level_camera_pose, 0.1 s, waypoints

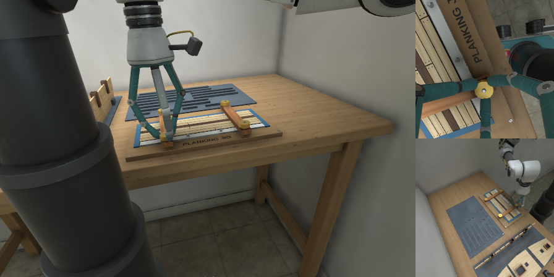R -103 207 401, 0 100 1, -64 1 -76, 19, tips 0 -17 199, 15 1 199, -13 9 199. Base. Camera 1070, -3 49 87, 100 6 0
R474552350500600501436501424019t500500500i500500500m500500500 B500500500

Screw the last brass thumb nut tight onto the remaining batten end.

R473552350500600500408501460005t500517494i475505493m513482493
